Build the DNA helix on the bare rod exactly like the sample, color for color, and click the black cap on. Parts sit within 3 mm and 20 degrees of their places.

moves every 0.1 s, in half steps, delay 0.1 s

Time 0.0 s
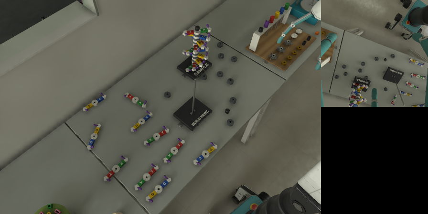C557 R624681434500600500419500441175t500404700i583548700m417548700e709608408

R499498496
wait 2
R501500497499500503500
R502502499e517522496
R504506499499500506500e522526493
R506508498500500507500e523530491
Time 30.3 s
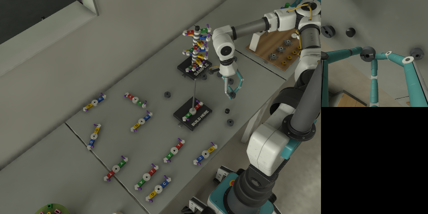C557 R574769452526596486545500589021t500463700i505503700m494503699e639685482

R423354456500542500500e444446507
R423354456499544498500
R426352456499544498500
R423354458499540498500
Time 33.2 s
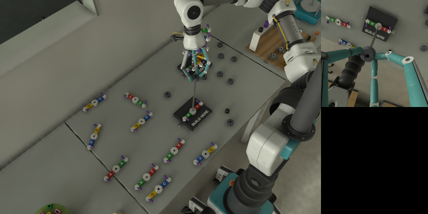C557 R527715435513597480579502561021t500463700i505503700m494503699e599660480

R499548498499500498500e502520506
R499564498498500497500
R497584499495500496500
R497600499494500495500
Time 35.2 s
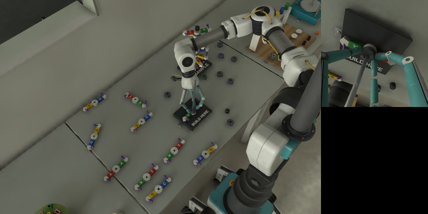C557 R527777435517596476580501560021t500463700i505503700m493503699e596689482

R499500498t500483499
Rt500481500i502501499m504500501
Rt500495500i501500500
Rt500506501i500500501m504499500
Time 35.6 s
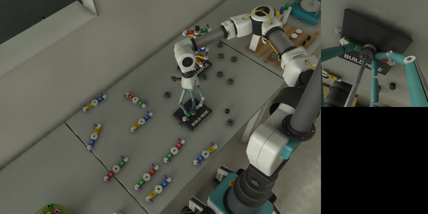C557 R527778435517596476580501560034t500445700i507504699m495504700e596689482

Rt500509500i498499501m502498498
Ri497499501m501497497
Ri497499501m499496497
Ri497500500m500496497
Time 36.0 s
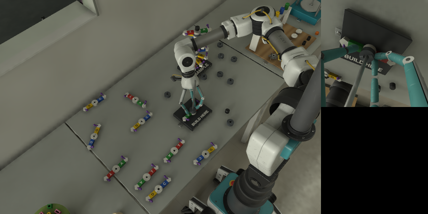C557 R527778435517596476580501560027t500454700i505503700m494504699e596689482

hold
Ri500500499m502497499
Ri503500498m502497500
Ri505500498m503497501
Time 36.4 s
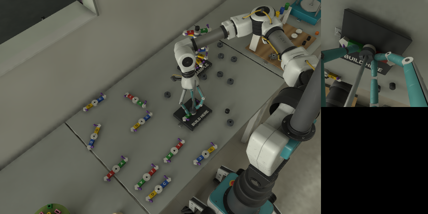C557 R527778435517596476580501560026t500454700i504503699m494503698e596689482

Ri503500499m503497502
R501498497i500500501m503497502
R503498501m502497501
R508494504i498500501m501497499
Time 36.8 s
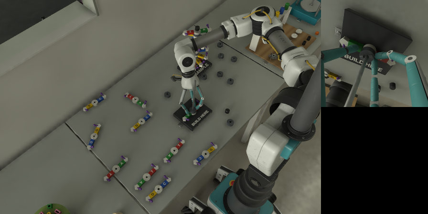C557 R527778435517596476580501560027t500454700i507503699m495503702e596689482

R505484507m500498496
R498468508500502500500m496502497
R487448516500516500500m499502498
R476430526500532500500m500502501
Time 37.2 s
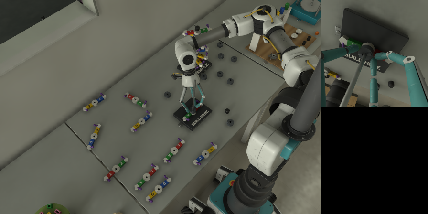C557 R527775437517596476580501560028t500454700i506503699m493502698e598688482

R465422534500548500500t500499500
R457422537499560498500
R450432537499568498500
R447440532499572498500e506472501
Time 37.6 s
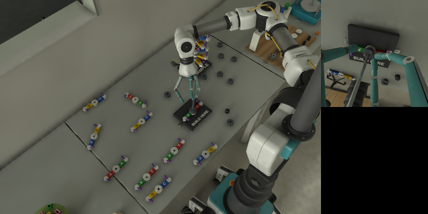C557 R521763442510595472593501537028t500453700i506503699m494503700e600684483

R444450528500572500500
R442456525500572500500
R443462522500572500500
R441466521500572500500
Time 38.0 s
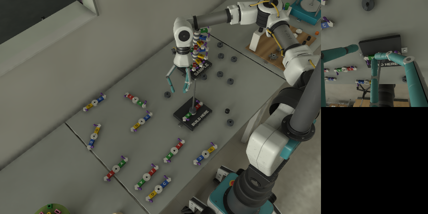C557 R512756447499595470600501497028t500453700i506503699m494503700e600680483

R441472516500572500500
R440476515500572500500
R437480511500572500500
R436484510500574500500
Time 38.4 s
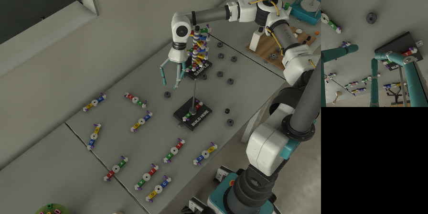C557 R501751450487595472591500459028t500453700i506503699m494503700e599678483

R434488506500574500500
R433492505500574500500
R430498504500572500500e460478488
R430502500500572500500
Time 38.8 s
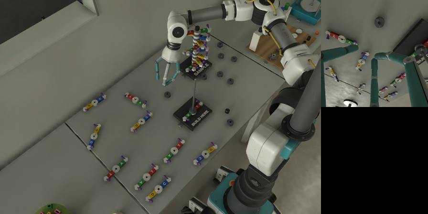C557 R490750453478595480567500426028t500453700i506503699m494503700e595675482

R428510498500572500500
R426514495501572502500
R423520494501574502500
R421524491501574502500
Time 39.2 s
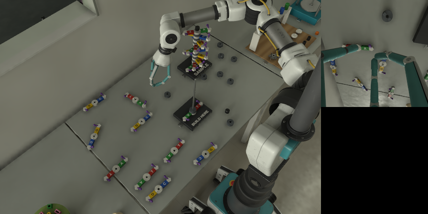C557 R478752453472595490533500406028t500453700i506503699m494503700e586671479

R420532489500574500500
R420538487500572500500
R419546485500572500500
R421552484501572502500
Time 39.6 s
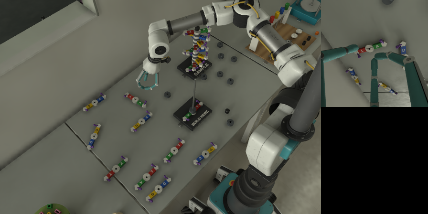C557 R465757453470595501493499400028t500453700i506503699m494503700e573670473

R424560484503570501500
R429566485503566501500
R442566486503558501500
R456560489501548502500
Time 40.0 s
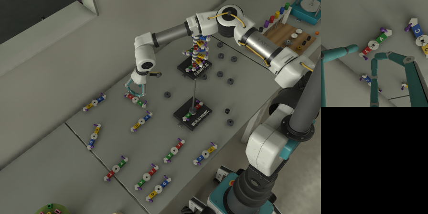C557 R453768452474596513456500410028t500453700i506503699m494503700e558673464

R473548492501534502500
R485536496501524502500
R492526496501516502500
R496518498
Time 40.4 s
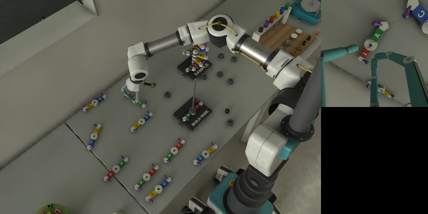C557 R448775451476595518440500420028t500453700i506503699m494503700e549677457

hold
R499502498500502500500
hold
hold
hold
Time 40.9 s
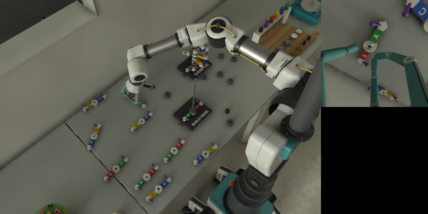C557 R448777451476595519437500422028t500453700i506503699m494503700e548679456

R502504496
R502510496
R502522496
R501528497
R501530497
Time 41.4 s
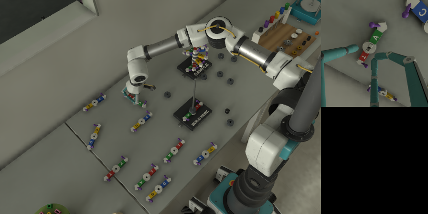C557 R448779451477595519437500422028t500453700i506503699m494503700e548680456

R501528497
R501522497
R501516497
hold
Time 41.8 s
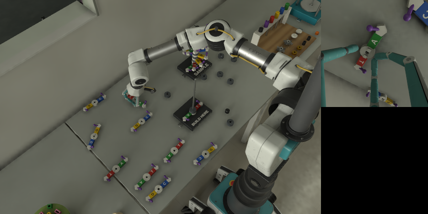C557 R448784451477595519437500422028t500453700i506503699m494503700e547683455

hold
hold
hold
Rt500511500
hold
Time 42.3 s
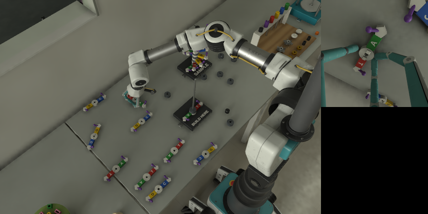C557 R448785451476595519437500422028t500453700i506503699m494503700e547683455

hold
Rt500506499m501499500
Rt500508498i499498500m502498499
Rt500510498i499497500m503496499
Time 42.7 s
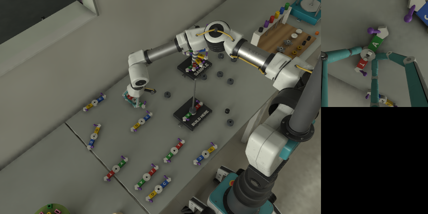C557 R448785451476595519437500422023t500462700i506504700m494505700e547683455

Rt500510498i499496499m503495498
Ri498494499m503492498
Ri498493498m504491497
hold
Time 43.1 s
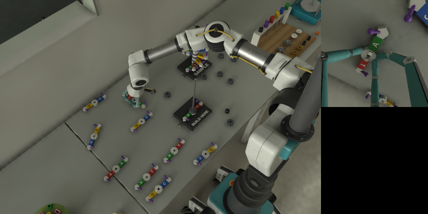C557 R448785451476595519437500422021t500464699i506505700m494505700e547683455

hold
R502480496500494500500
R507456495500486500500e513476513
R517422496500474500500e530450526
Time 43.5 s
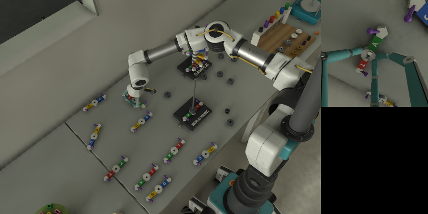C557 R448785451476595519438500422021t500464699i506504700m494504700e547683455

R532396493500460500500e550440541
R551382489500446500500
R566378486500436500500
R578382483500432500500
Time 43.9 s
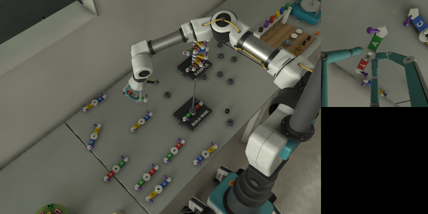C557 R452771450473595514454500411021t500464699i506504700m494504700e554674461

R583386479500430500500
R587392474499430498500
R587396474499430498500
R586402473499428498500
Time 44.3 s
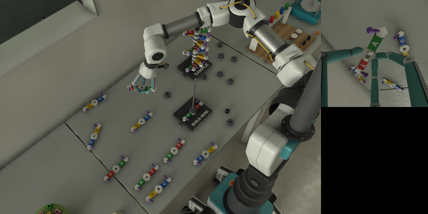C557 R465753447470595503490500401021t500464699i506504700m494504700e570666471

R586404473500428500500
R588406473500428500500
R588408473500428500500
R591412474502428499500
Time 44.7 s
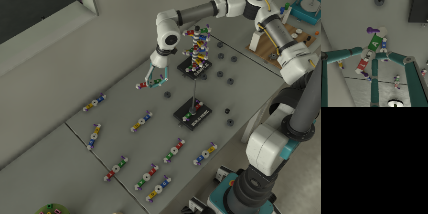C557 R479737442471595491529500404021t500464699i506504700m494504700e584663476

R593414473501428497500e566484515
R594416472501428497500
R599418471499428498500
R608424470499430498500
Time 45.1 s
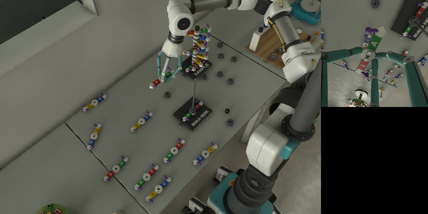C557 R494724438477595481564500423021t500464699i507503700m494504700e595660479

R614430468500430500500
R618442467500432500500
R618456467500438500500
R604476472499450498500
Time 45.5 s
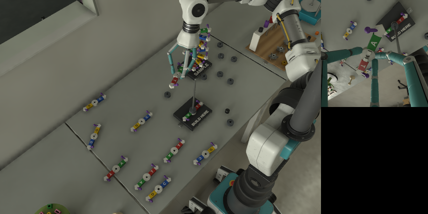C557 R512712433485595474588501453021t500464699i507503700m494504700e605659481

R588492476499462498500
R565504482501474497500
R544506487501482497500
R528506491
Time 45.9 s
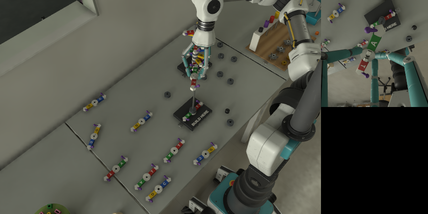C557 R528710429492595471597501475021t500464699i507503700m494504700e614661482

R517504493499494498500
R508502494500496500500
hold
hold
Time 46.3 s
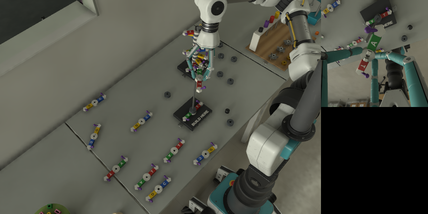C557 R532711428494595470598500480021t500464699i507503700m494504700e616662482

hold
R491498504505504497500e493490497
R484500511508508494500e487480495
R477500516512510492500e478482496
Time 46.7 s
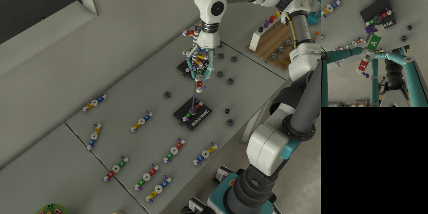C557 R532711428495596472598499480021t500464699i507503700m494504700e616662482

R479504515512510492500e475486495
R484506511
R489508505
R496510501504502499500
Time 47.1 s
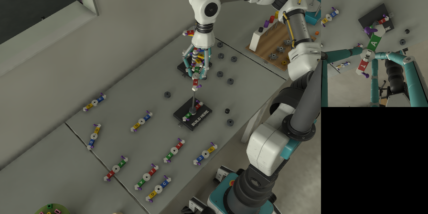C557 R529712432497597477597497475021t500464699i507503700m494504700e611659481

R499514498
R501516497
R501518497
R501522497500500500500
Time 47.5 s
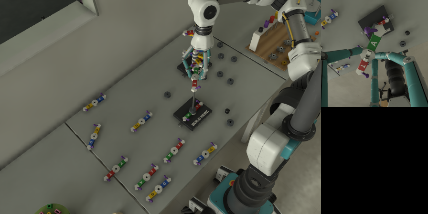C557 R528715432497598478597497475021t500464699i507503700m494504700e611659481

R501530497
R501544497497500499500
R499560498494500502500
R500580500489500502500
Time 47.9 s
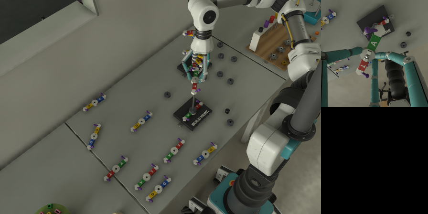C557 R528720432497597477597497475021t500464699i507503700m494504700e611662482

R501596502488500503500e527556511
R501612502
R501624502494500502500
R502632499497500502500
